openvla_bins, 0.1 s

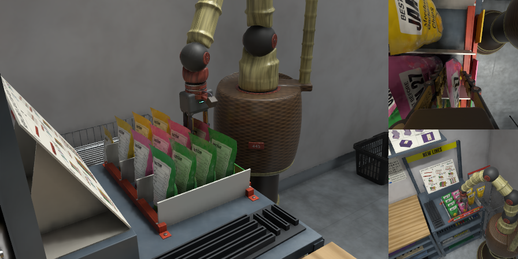R 12 49 1146, 4 91 40, 81 -26 53, 42. Base. Camera 600, -3 -92 -40

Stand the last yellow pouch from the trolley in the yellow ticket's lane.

128 119 124 128 128 128 89 128 128 128
